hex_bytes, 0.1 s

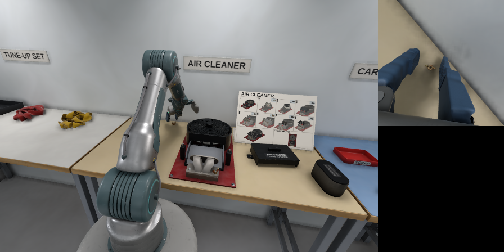R -82 485 1095, -15 75 64, 91 -14 38, 46. Base. Camera 536, 1 45 89, 100 -2 0

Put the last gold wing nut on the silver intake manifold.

7D27FF84080D8067F17C5800800800
